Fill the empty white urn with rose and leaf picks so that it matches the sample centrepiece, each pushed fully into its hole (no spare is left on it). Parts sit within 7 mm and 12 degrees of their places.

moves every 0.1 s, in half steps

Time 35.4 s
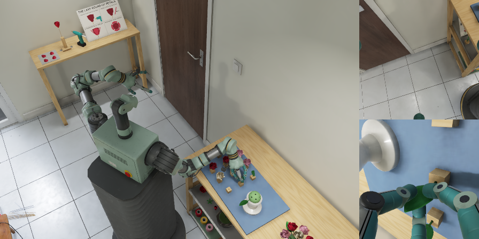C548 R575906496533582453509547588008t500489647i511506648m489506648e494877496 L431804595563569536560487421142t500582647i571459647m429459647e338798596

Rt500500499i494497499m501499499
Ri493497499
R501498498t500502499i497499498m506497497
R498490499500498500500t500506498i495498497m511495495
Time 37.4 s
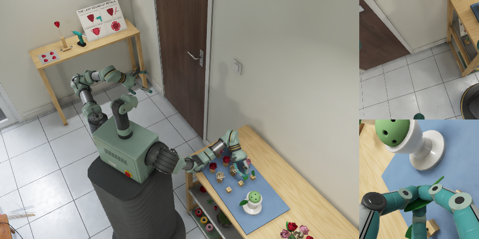C548 R579893495531560426459579546002t500491646i507503646m491506648e505872499 L431804595563569536560487421142t500582647i571459647m429459647e338798596

R512494495462474525500e528496483
R512496495461474526500
R512496493463474527500
R512498493463474527500
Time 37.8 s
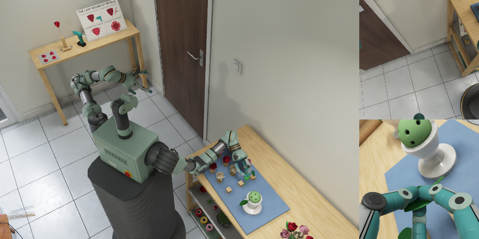C548 R581892495535548419443579522002t500492646i507503646m491506648e508871496 L431804594563569536560487421142t500582647i571459647m429459647e338798596

R512498493464472525500
R512498493464472525500
R510496493462472525500
R510496493462474525500
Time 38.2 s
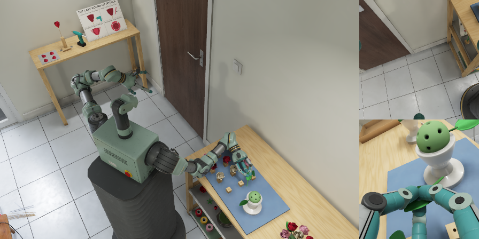C548 R584892494541536417431572497002t500492646i507503646m491506648e511872492 L431804594563569536560487421142t500582647i571459647m429459647e338798596

R508498492462474525500
R509500490464474525500
R509500490466474524500
R510500488469476522500
